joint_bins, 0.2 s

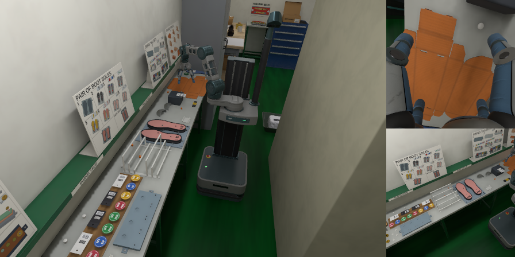R joints 85 42 24 85 21 70 -27, -222 -461 999, -9 8 -99, -50 -87 -2, 160, tips 0 -93 157, 92 0 157, 0 93 158, -92 0 157. Torso joints 577. Base. Camera 1790 -31 1855, -81 -14 -56, -20 98 5

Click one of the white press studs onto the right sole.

123 137 132 138 115 112 138 255 128 128 128 128 128 128 128 128 128 128 128 128 128 128 128 128
